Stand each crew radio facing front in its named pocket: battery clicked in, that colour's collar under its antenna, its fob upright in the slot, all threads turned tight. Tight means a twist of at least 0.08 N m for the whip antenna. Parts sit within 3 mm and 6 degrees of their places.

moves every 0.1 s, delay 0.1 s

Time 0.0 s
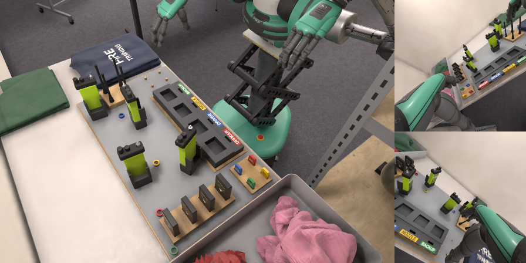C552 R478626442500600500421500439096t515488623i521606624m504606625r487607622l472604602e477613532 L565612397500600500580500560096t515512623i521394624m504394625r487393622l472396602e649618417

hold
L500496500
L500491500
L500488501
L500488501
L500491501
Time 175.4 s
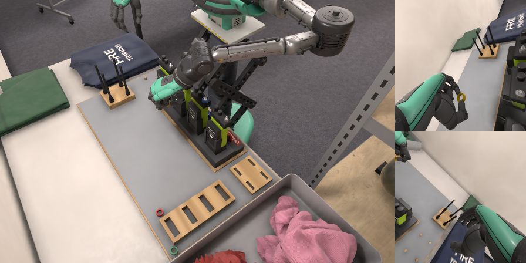C552 R438629467500600500430500429047t515516624i521578626m504577625r487577622l472580609e411588559 L477647389499600500600501493008t518470607i518438608m507456563r490458556l478458551e584596400

L529489549
L525497542e524512518
L519501534e518511515
L512503523e511508510
L507503514
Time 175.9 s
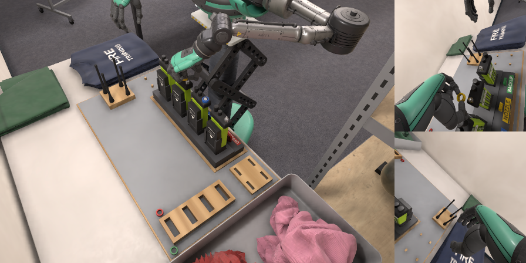C552 R438629467500600500430500429047t515516624i521578626m504577625r487577622l472580609e412588559 L488644409499600500600501493008t518470607i518438608m506455563r489458556l478458551e596601408

Lt499497498i501506497r500499500
Lt499499498i501504498
L500500500t499500499m500501502r500500501l501501501
Lm500501503r500501502l501501502
Lt500499499r500501502
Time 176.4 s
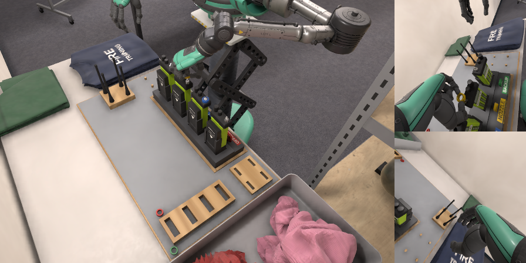C552 R438629467500600500430500429047t515516624i521578626m504577625r487577622l472580609e412588559 L489645410500600501600500492009t517470606i518438607m506456565r490458557l478459552e597602409

Li500503499m500500502
hold
hold
L500503498
L500506497501500499500
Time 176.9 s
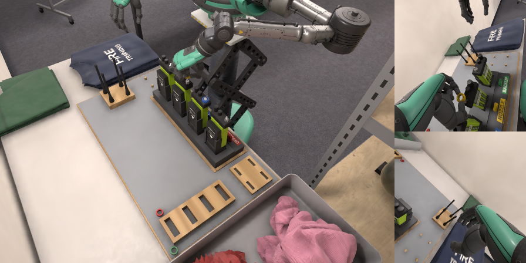C552 R438629467500600500430500429047t515516624i521578626m504577625r487577622l472580609e412588559 L489646410500600501600500492009t517470606i518438608m506456566r490458558l478459553e597602409

L500509498
L500510499
L500510500
L500509500
hold
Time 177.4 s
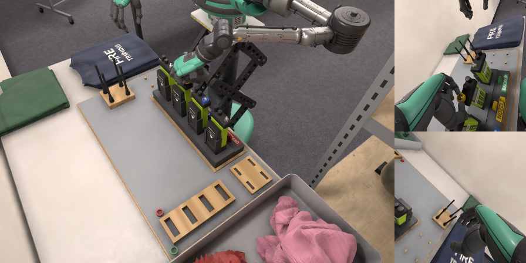C552 R438629467500600500430500429047t515516624i521578626m504577625r487577622l472580609e412588559 L489651410501600502600499492009t517470606i518438608m506456566r490458558l478459553e597601409

hold
L500500500
hold
Lr500500501l500500501
L500499500t500499500i500501500l500500501
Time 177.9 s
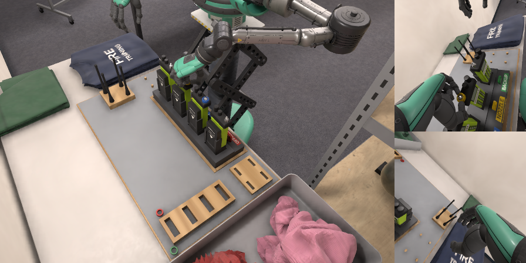C552 R438629467500600500430500429047t515516624i521578626m504577625r487577622l472580609e412588559 L489651410501600502600499492009t517470606i518438608m506456566r490458559l478459553e597601409

Lt500501500i500499500r500500499l500500499
L500499499t500502500i500499500r500500499l500500499
Lt500503500i500498499
L500499500t500503500i500497499
L500498501t499505500i499493500m500500502r500500502l501500501
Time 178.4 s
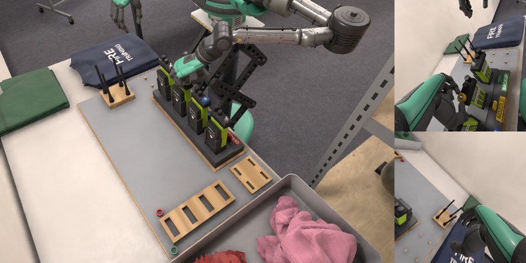C552 R438629467500600500430500429047t515516624i521578626m504577625r487577622l472580609e412588559 L489651409501600502600499492013t517473606i518436607m506456566r490458558l478459553e597601409

L500492501t499503500m500501504l500500503
L500486499499500500500t500501500m500501505l501502505
L497484491498499500500t500501500i500498500m500500505r500500502
L494486480497497500500l501501503
L488489463496496500500i500499500m500500502r500500502
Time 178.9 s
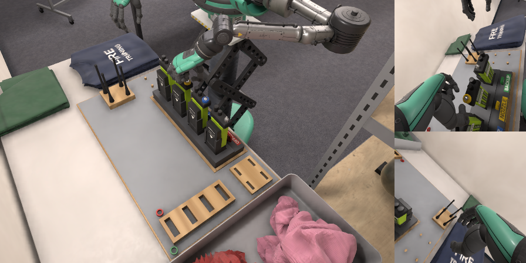C552 R438629467500600500430500429047t515516624i521578626m504577625r487577622l472580609e412588559 L488645406501600499600499494019t517477606i517429608m506456573r490458561l479461558e595600407

L484493448495495500500t500501500r500500502l500500502
L481499440494494501500r500500502
L481505438492492501500r500500502
L482514439490491500500
L482523441489489500500r500501501
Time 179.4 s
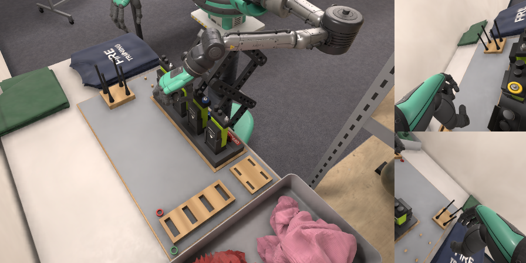C552 R438629467500600500430500429047t515516624i521578626m504577625r487577622l472580609e412588559 L479646375502599488600499506020t517478606i517429608m506457574r490458564l478461560e585596400

L484533445488488499500r500501501
L485539448487488499500
L487544450487488499500r500501501e468496487
L489545451487488499500e465499489
L491545450488489498500
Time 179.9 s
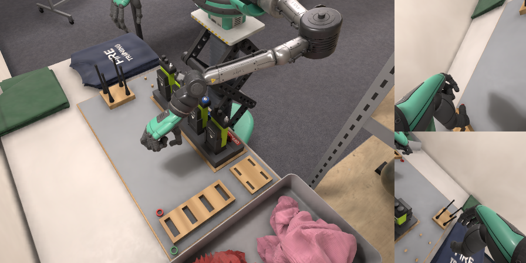C552 R438629467500600500430500429047t515516624i521578626m504577625r487577622l472580609e412588559 L473665347509594469596499527020t517478606i517429608m506457574r490460566l478461560e569594393

L492546451490491497500
L493544451491492498500
L495541454493493498500
L497535461494494499500
L498528469495496499500
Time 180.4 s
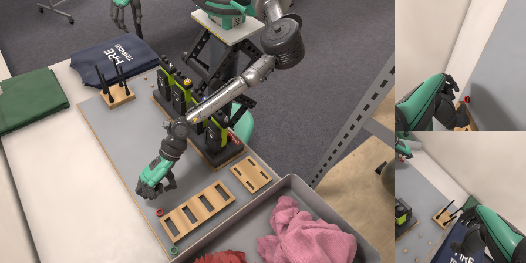C552 R438629467500600500430500429047t515516624i521578626m504577625r487577622l472580609e412588559 L471686323519589458591499540020t517478606i517429608m506457574r490460566l478461560e547601390

L500520480496497499500
L500513488
hold
L500502498
hold
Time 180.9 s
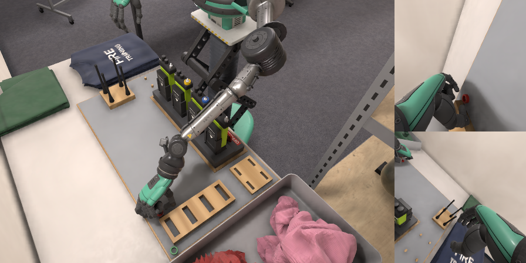C552 R438629467500600500430500429047t515516624i521578626m504577625r487577622l472580609e412588559 L470692316521587456590500543020t517478606i517429608m506457574r490460566l478461560e540606391

hold
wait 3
L501504498
L502509497t500497500i500503500
L502511498t500495500i500505500
L501510499
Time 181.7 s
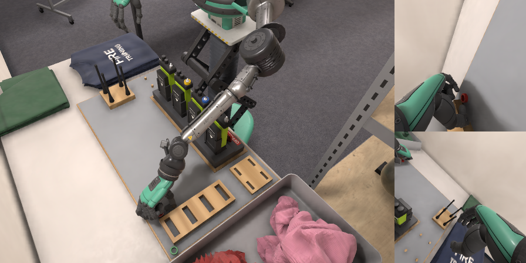C552 R438629467500600500430500429047t515516624i521578626m504577625r487577622l472580609e412588559 L471694316521587456590500543018t517476606i517430608m506457574r490460566l478461560e539608391

L500507500i501505500
L501505500501499500500t501498500i501504501
Lt501498500
Lt501497500i501505500
Lt500497500
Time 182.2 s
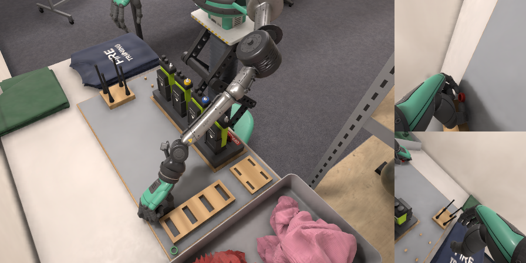C552 R438629468500600500430500429047t515516624i521578626m504577625r487577622l472580609e412588559 L471695315520588456590501544012t517472606i518435607m506457574r490460566l478461560e538609392

Lt500497500i500505500
Lt500497500
L502504501t501497500
L502498501t501499500i500501500e501494499
L504489502500501499500t501500499i501503499l501500499e508488497
